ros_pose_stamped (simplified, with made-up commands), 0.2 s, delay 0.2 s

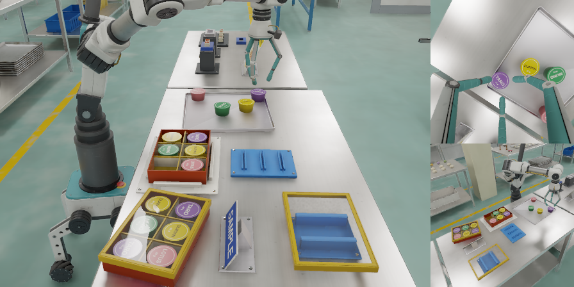R 642 -260 88, 0 0 -100, -100 5 0, 56, tips 0 -34 200, 30 17 200, -29 17 199. Base. Camera 317 -1563 598, 11 86 -50, 99 -13 -1
pose: {position: {x: 0.6416, y: -0.2603, z: 0.0878}, orientation: {x: 0.691, y: -0.723, z: 0.000, w: 0.003}}
gripper: {position: 0.0558}
thumb: {thumb_x: 0.0000, thumb_y: -0.0345, thumb_z: 0.1998}
index: {index_x: 0.0297, index_y: 0.0173, index_z: 0.1997}
middle: {middle_x: -0.0294, middle_y: 0.0169, middle_z: 0.1993}
base: {forward: 0.0000, left: 0.0000, turn_left: 0.000}

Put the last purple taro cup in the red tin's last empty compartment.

pose: {position: {x: 0.6458, y: -0.2537, z: 0.0772}, orientation: {x: 0.690, y: -0.724, z: 0.001, w: -0.002}}
gripper: {position: 0.0555}
thumb: {thumb_x: 0.0000, thumb_y: -0.0347, thumb_z: 0.1999}
index: {index_x: 0.0299, index_y: 0.0175, index_z: 0.1997}
middle: {middle_x: -0.0291, middle_y: 0.0175, middle_z: 0.2000}
base: {forward: 0.0001, left: -0.0001, turn_left: 0.000}
